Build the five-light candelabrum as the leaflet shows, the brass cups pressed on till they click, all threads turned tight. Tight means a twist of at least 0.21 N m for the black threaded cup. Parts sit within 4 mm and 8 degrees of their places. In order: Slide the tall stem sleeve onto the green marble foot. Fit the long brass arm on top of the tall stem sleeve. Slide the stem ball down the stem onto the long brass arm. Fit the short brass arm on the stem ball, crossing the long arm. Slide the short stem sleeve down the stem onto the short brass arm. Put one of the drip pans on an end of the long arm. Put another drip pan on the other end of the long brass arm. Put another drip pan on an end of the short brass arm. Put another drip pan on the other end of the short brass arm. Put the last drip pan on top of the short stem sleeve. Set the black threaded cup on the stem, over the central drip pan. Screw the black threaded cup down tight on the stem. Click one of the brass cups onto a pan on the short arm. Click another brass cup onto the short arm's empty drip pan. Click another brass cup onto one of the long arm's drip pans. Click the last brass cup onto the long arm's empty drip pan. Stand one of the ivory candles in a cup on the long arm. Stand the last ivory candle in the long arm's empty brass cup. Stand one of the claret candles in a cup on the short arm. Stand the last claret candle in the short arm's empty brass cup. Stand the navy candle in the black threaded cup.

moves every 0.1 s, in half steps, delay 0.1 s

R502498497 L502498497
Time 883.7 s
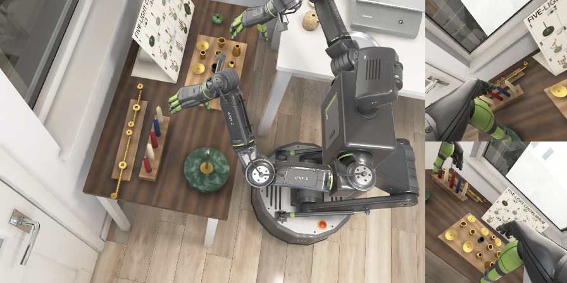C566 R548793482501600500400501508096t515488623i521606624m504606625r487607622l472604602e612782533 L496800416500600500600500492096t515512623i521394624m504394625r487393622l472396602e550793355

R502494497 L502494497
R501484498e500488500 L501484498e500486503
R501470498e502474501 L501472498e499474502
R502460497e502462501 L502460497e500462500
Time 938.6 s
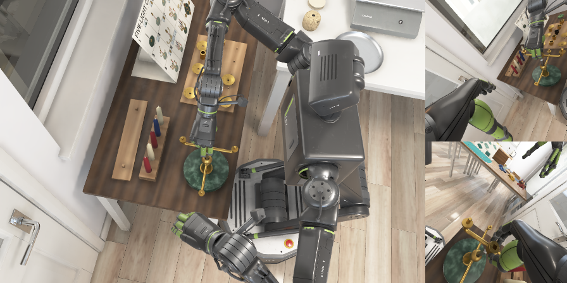C566 R511804379501600498484499401021t515529624i524565625m506564625r490542556l478541551e523740478 L505762302500600501576500435096t515512623i521394624m504394625r487393622l472396602e567762249

R502508501
R502518501
R502528501
R502530504
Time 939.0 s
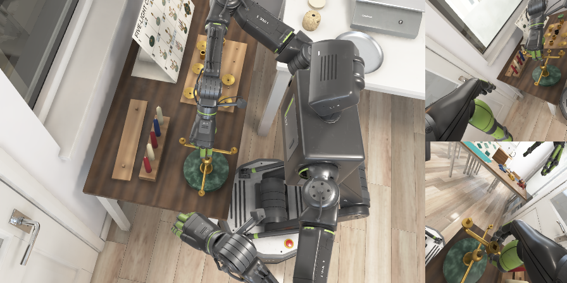C566 R510808379501600498484499401021t515529624i524565625m506564625r490542556l478541551e522743478 L505762301500600501576500435096t515512623i521394624m504394625r487393622l472396602e567762249

R502530504
R502534501t504526490i497484494r500501500e493512492
R502540501e492514491
R502542501e492518494
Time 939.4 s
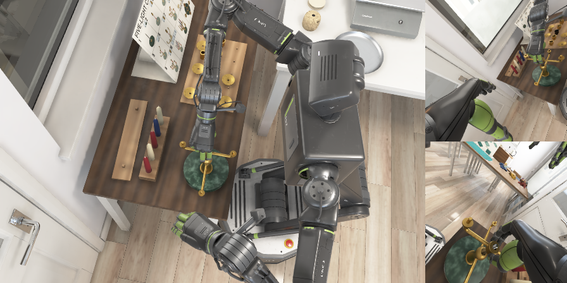C566 R511816379501600498484499401021t515529624i524566625m506563625r490543556l478541551e521746476 L505762301500600501576500435096t515512623i521394624m504394625r487393622l472396602e567762249

R500540503
R500532503
R500522503
R500510503
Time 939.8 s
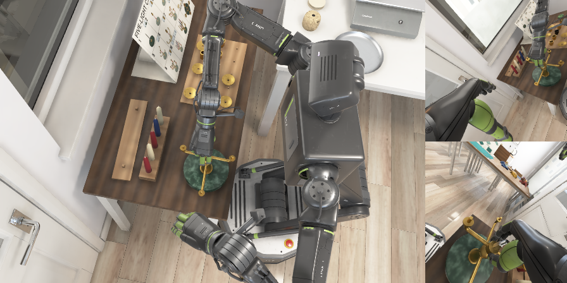C566 R511824379501600498484498401021t516529624i524566625m506563625r490543556l478541551e519750476 L505762301500600501576500435096t515512623i521394624m504394625r487393622l472396602e567762249

hold
hold
R500498503500498500500
R500498503500494500500
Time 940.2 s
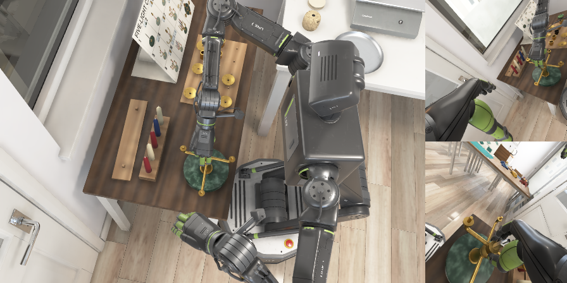C566 R511824379501600498485498401021t516529624i524566625m506563625r490543556l478541551e519750476 L505762301500600501576500435096t515512623i521394624m504394625r487393622l472396602e567762249

hold
hold
hold
R502498501500496500500
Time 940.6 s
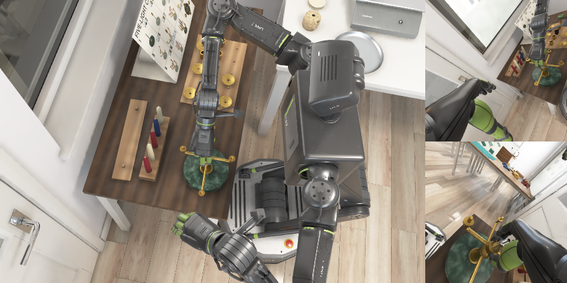C566 R511824379501600498487498401021t516529624i524566625m506563625r490543556l478541551e519750476 L505762301500600501576500435096t515512623i521394624m504394625r487393622l472396602e567762249

R502500501500494500500t501526491m500489496
hold
hold
hold
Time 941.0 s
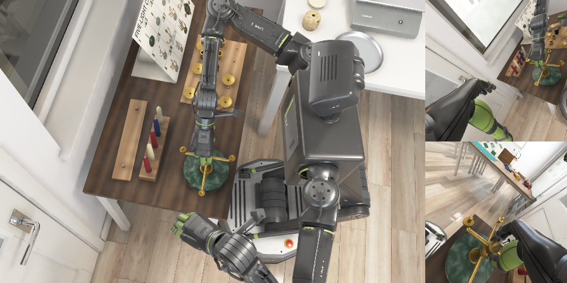C566 R511824379501600498490499401021t516528624i524566625m507563625r490543556l478541551e519751475 L505762301500600501576500435096t515512623i521394624m504394625r487393622l472396602e566762249

Rt501525491i498485495
Rt500512497i499493498m500495498
Rt500499500i500501500m500501500
R500498503t500498500i500502500m500502500
R500492503t500496500i500504500m500504500
R502466501t500489500i499511500m500512500r500499502l500499501
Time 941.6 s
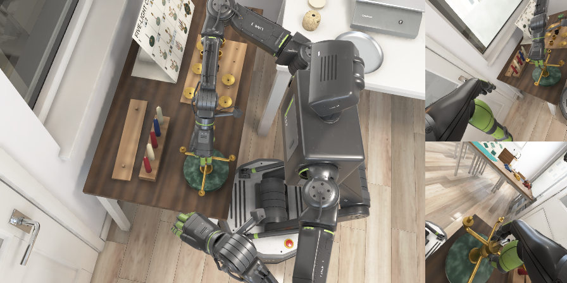C566 R510824380501600499490499401027t516526624i524569625m507566625r490543556l478541551e519750475 L505762301500600501576500435096t515512623i521394624m504394625r487393622l472396602e567762249

R503436502i499511500r500497504l501497503
R501412506t499494500i500505500r500498506l501498505e518452513
R498404513500502500500m500502500r500499505
R487432548500506500500i500498500r500500504l500500502
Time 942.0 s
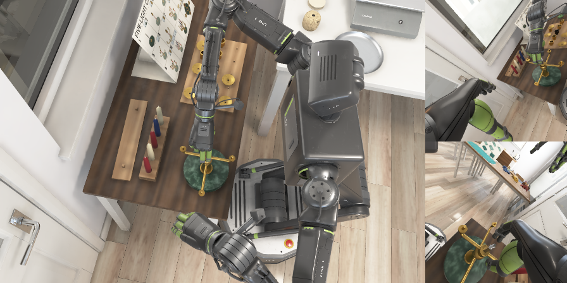C566 R510807381501600498489499401046t515517624i524578625m507577625r490540562l479539556e523742478 L505762301500600501576500435096t515512623i521394624m504394625r487393622l472396602e567762249

R479472586500512500500t500501500l500500502
R481500607500516500500r500500502e565518577
R487512612500516500500r500500502l500500502e573522576
R491516610501516498500e577528571
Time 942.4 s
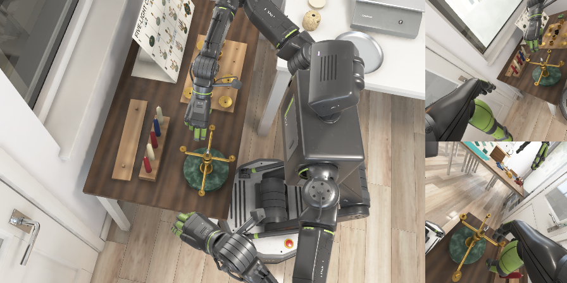C566 R505805402501600498478498402044t515517624i524577626m507577625r490540565l478539558e537745495 L505762302500600501576500434096t515512623i521394624m504394625r487393622l472396602e567762249

R492516608503516500500l500500502e580532564
R492516608502514501500e581530552
R491518610500514500500e583530546
R488516611500516500500
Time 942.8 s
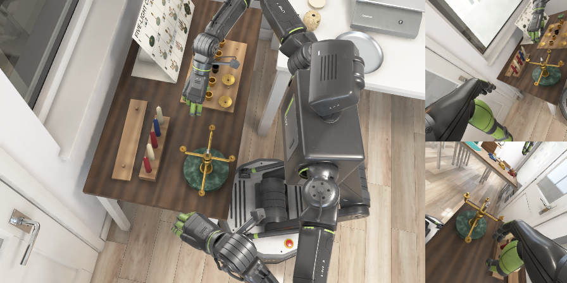C566 R503809425500600498467498405044t515517624i524577626m507577625r490540566l478539560e556752508 L505762302500600501576500435096t515512623i521394624m504394625r487393622l472396602e567762249

R489516609503516500500
R489514609503516500500
R489514609502516501500
R491516610502514501500
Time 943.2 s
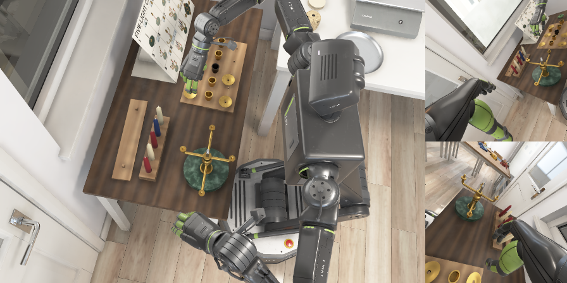C566 R500812450500600499456499410044t515517624i524577626m507577625r490540566l478539560e571758513 L505762302500600501576500435096t515512623i521394624m504394625r487393622l472396602e567762249

R493518607501514498500
R497528605501516498500
R505538601502516501500
R514550595502516501500
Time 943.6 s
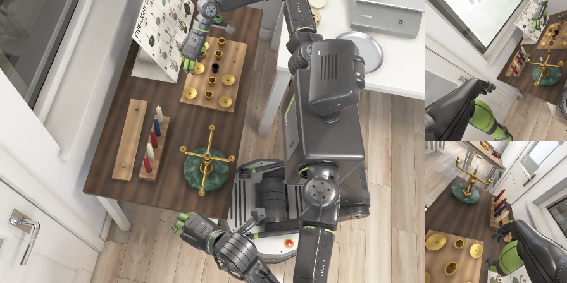C566 R500819473500600499446499416044t515517624i524577626m507577625r490540566l478539560e582761515 L505762302500600501576500435096t515512623i521394624m504394625r487393622l472396602e567762249

R520556591502516501500
R521558590502516501500
R520560587502516501500
R520560587501514498500
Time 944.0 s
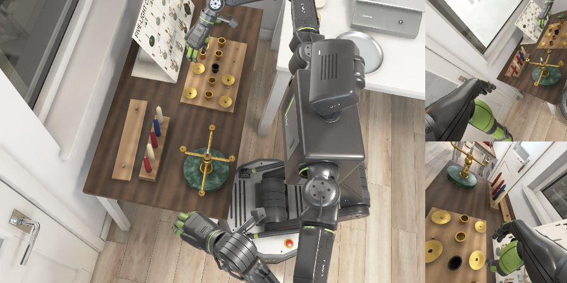C566 R503830491500600499437499422044t515517624i524577626m507577625r490540566l478539560e588762515 L505762302500600500576500435096t515512623i521394624m504394625r487393622l472396602e567762249

R520560584501514498500
R515554561502512501500
R510544537
R504524515502502501500
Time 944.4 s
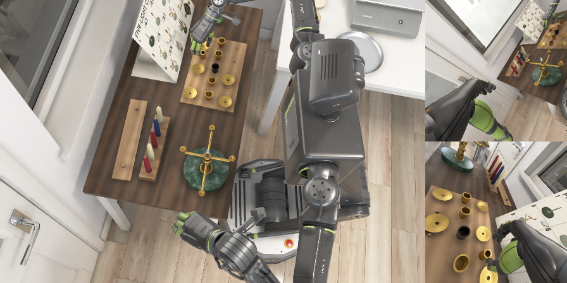C566 R507843506500600500430500429044t515517624i524576626m507577625r490540566l478539560e589763515 L505762302500600500576500435096t515512623i521394624m504394625r487393622l472396602e567762249

hold
hold
R501496498
hold
hold
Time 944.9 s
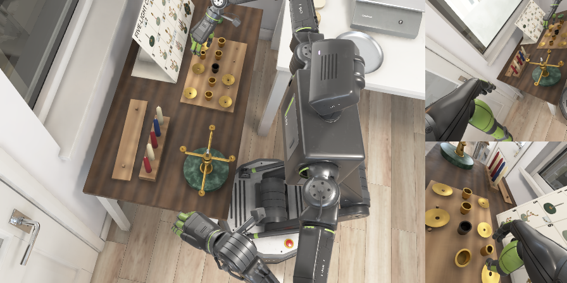C566 R507845508500600500430500429044t515517624i524576626m507577625r490540566l478539560e588763515 L505762302500600500576500435096t515512623i521394624m504394625r487393622l472396602e567762249

R500498497
R499496494
hold
R501498498
hold
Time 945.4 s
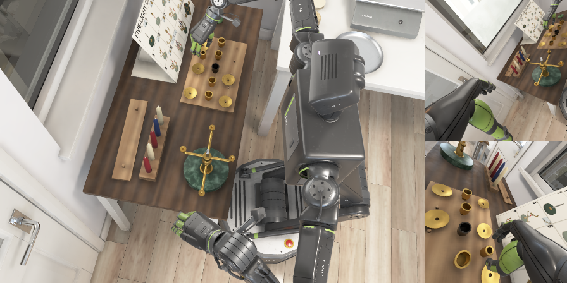C566 R507845507500600500430500429044t515517624i524576626m507577625r490540566l478539560e588763515 L505762302500600500576500435096t515512623i521394624m504394625r487393622l472396602e567762249

hold
R503512500t500503500i500498500m500499500l501500499
R504526498t500508499i500496499m499496499r500500498l501500498
R501532498t500503500i500498500m500499500r499500500l501500500
R500528500t500498500i500501500r500500501l500500501
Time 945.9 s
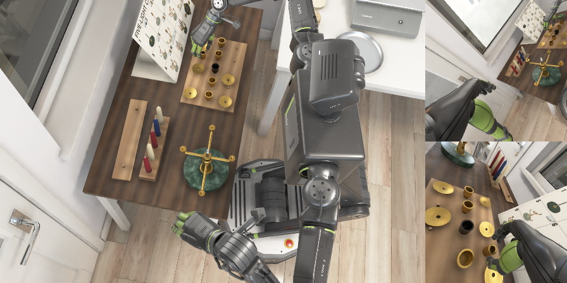C566 R508850507500600500430500429036t515523624i524574625m506574625r490540565l479539559e585763515 L505762302500600500576500435096t515512623i521394624m504394625r487393622l472396602e567762249

R500516500l500500501
hold
R501498498
hold
Rt500506500i500494500m500495500
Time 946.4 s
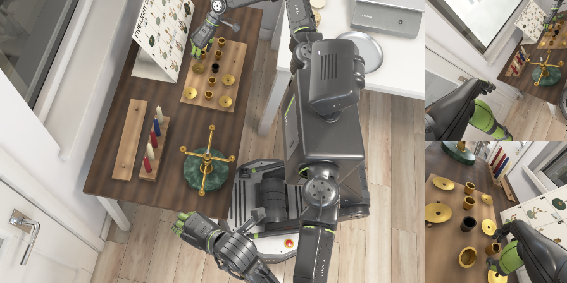C566 R508852507500600500430500429042t515519624i524575625m507575625r490540566l479539560e584764515 L505762302500600500576500435096t515512623i521394624m504394625r487393622l472396602e567762249

Rt500512500i500488500m500488500
Rt500511500i500488500m500488500
Rt500510500m500490500
Rt500502499i500498499m500499499r500500499l500500499
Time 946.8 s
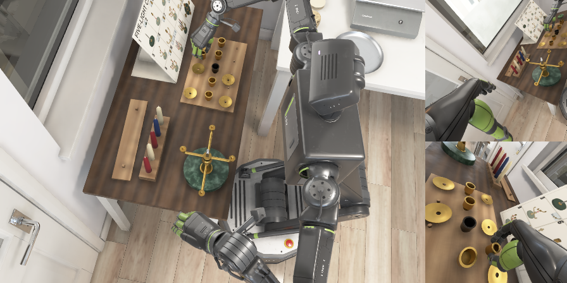C566 R508852507500600500430500429020t515529624i524564626m507564626r490540566l479539560e584764515 L505762302500600500576500435096t515512623i521394624m504394625r487393622l472396602e567762249

Rt501508497i499497498m499498498r500500497l500500498
Rt501514495i499494498m499495497l501500497
Rt501514496r500500497
R501492498i499492498m500493497r500500497l501501497
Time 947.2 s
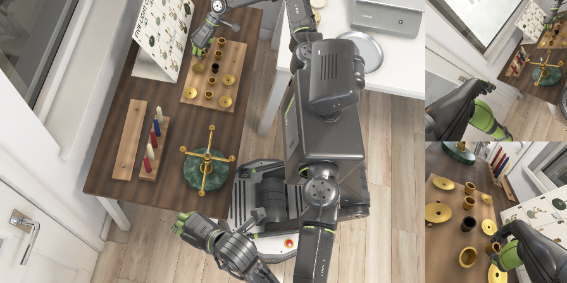C566 R508852507500600500430500429017t515531623i524564625m506564625r490540563l479539557e584764515 L505762302500600500576500435096t515512623i521394624m504394625r487393622l472396602e567762249

R501470496r500500497
R501446488t501513497m500492498r500500497l500500498
R504438458500494500500t501513496r500500497l500500498
R504442424500488500500
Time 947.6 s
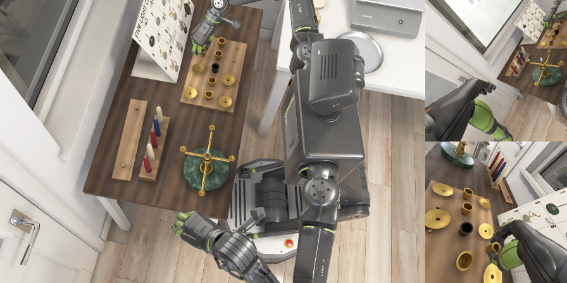C566 R508843503500600500431500428017t515531624i524563625m506563625r491540559l479539554e589763515 L505762302500600500576500435096t515512623i521394624m504394625r487393622l472396602e567762249

R503446405500484500500m500493497r500501498l500501498
R504450401501484498500
R502454400498484499500
R504454401498484499500t500514496r499501499l500501499
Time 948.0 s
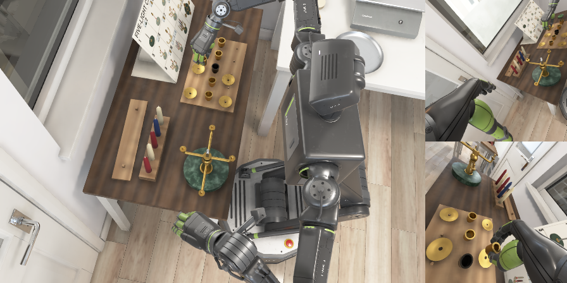C566 R508833484500600501439501421017t516531624i524563625m506563625r491541558l479540552e591762515 L505762302500600500576500435096t515512623i521394624m504394625r487393622l472396602e567762249

R504456401500484500500
R503458398500484500500
R503460398498484499500r500501499l500501499
R503460398498484499500
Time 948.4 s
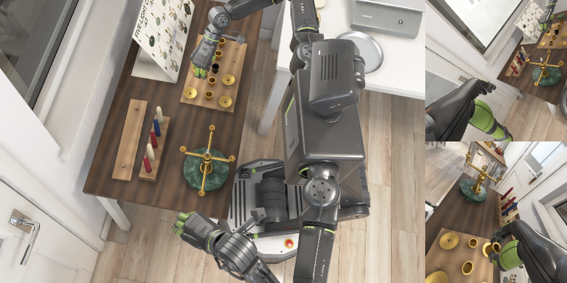C566 R509823460500600501450501413017t515531624i524563625m506563625r490542557l478542551e584762515 L505762302500600500576500435096t515512623i521394624m504394625r487393622l472396602e567762249

R503462398499484502500
R503462398499484502500e434488491 Le498500499
R505462399500484500500e423482486
R503462398500484500500e418478480
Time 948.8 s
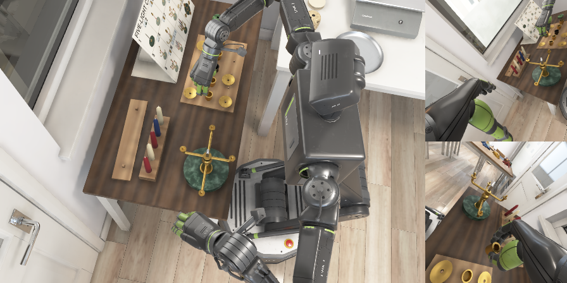C566 R509816440500600501460500408017t515531624i524563625m506563625r490542556l478542551e574761514 L505762302500600501576500434096t515512623i521394624m504394625r487393622l472396602e567762249

R504464396498484499500 Le500500497
R505462399498486499500
R505460399499486502500
R505462399499484502500
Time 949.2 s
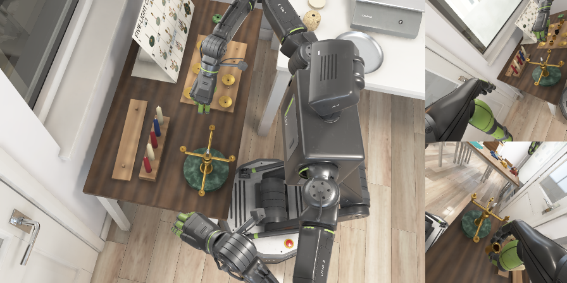C566 R510808417500600501471501404017t515531624i524563625m506563625r490542556l478542551e554756508 L505762302500600500576500435096t515512623i521394624m504394625r487393622l472396602e567762249

R505462399500484500500
R505462399498484499500e416466428
R505462399497484500500e424464421
R505466402499484502500e432468420
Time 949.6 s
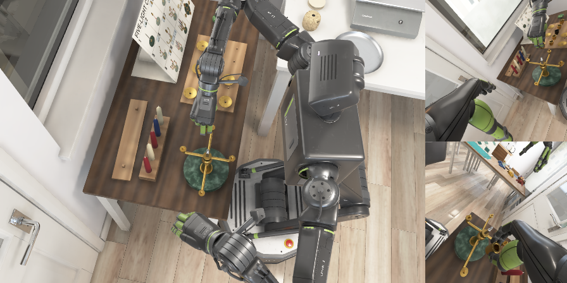C566 R511800392500600501485501401017t515531624i524563625m506563625r490542556l478542551e530747489 L505762301500600500576500435096t515512623i521394624m504394625r487393622l472396602e567762249

R505480419499488502500
R504496444500492500500
R503502472
R501500496497498500500
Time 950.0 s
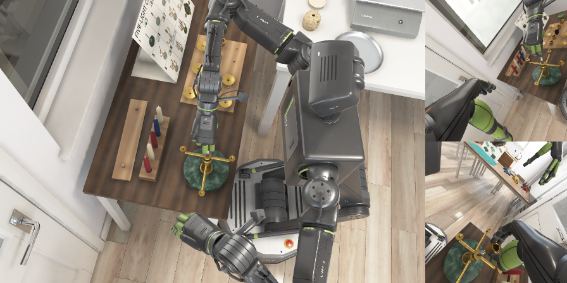C566 R511798378500600501491501400017t515531624i524563625m506563625r490542556l478542551e521744477 L505762301500600501576500435096t515512623i521394624m504394625r487393622l472396602e567762249

R502498504
hold
hold
hold
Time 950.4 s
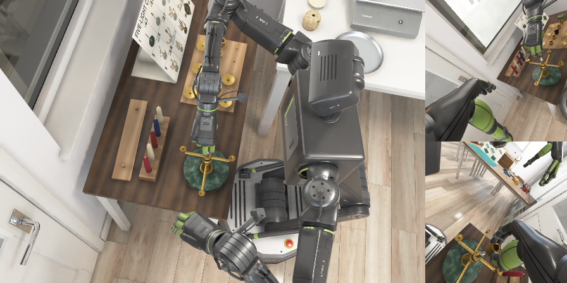C566 R511798378500600500492500400017t515531624i524563625m506563625r490542556l478542551e521745477 L505762302500600500576500434096t515512623i521394624m504394625r487393622l472396602e567762249

R502498504
Rt499514496r500501500
R504498505
hold
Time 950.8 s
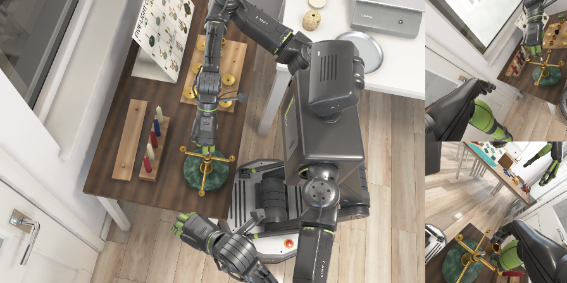C566 R511798379500600500492500400017t514531624i524562625m506563625r490543556l478542551e522745478 L505762301500600501576500435096t515512623i521394624m504394625r487393622l472396602e567762249

hold
hold
hold
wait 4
R502510504502500501500
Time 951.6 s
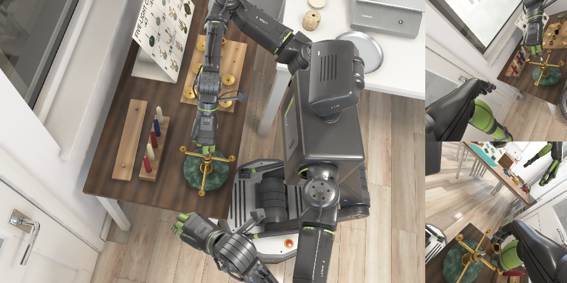C566 R511798379500600500492500400017t514531624i524562625m506563625r490543556l478542551e522745478 L505762301500600501576500435096t515512623i521394624m504394625r487393622l472396602e567762249

R502520507
R504520505500500503500
R502514504t502514496m500492497
R503518502
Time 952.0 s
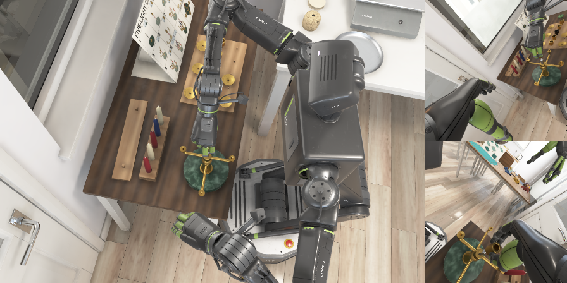C566 R511802379499600501492501400017t514531624i524562625m506563625r490543556l478542551e522747478 L505762301500600501576500435096t515512623i521394624m504394625r487393622l472396602e567762249

R503528502
R502532501
R502530501
R502532501e495512496
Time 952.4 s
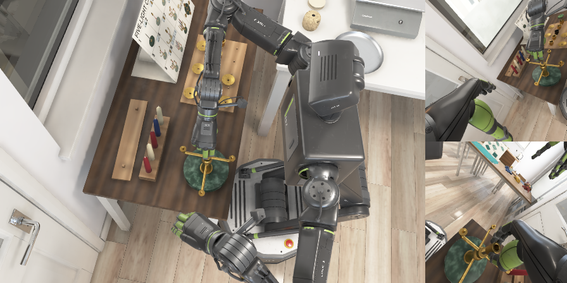C566 R511808379499600501492501400017t515531624i524562625m506563625r490543556l478542551e521750478 L505762301500600501576500435096t515512623i521394624m504394625r487393622l472396602e567762249

R503536502e497510498
R503532502e497514498
R502524504
R500510503
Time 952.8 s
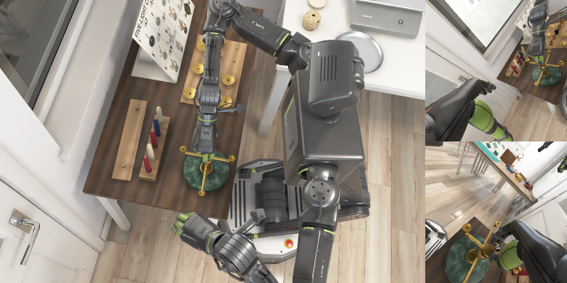C566 R511816379499600501492501400017t515531624i524562625m506563625r490543556l478542551e520753477 L505762301500600501576500435096t515512623i521394624m504394625r487393622l472396602e567762249

hold
hold
R502500501t500507498i499497499m500496498
Rt500501500i500500501m500499500
R502498504t500498500i500502500m500502500
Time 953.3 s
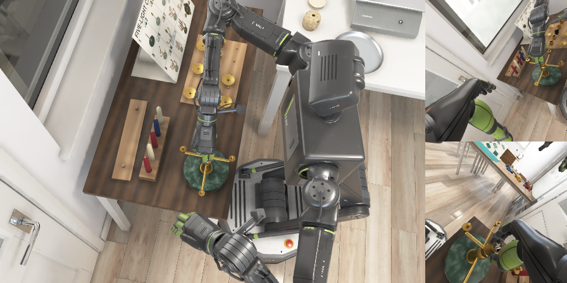C566 R511816379499600501492500400018t515530624i524563625m506563625r490543556l478542551e520754477 L505762301500600501576500435096t515512623i521394624m504394625r487393622l472396602e567762249

R502492504t500496500i500504500m500504500
R503470502t500490500i500511500m500511500r500499502l500499501
R509446502t500478500i500524500m500523500r500500504l501497503
R535438503i500520500r500499504l500498504
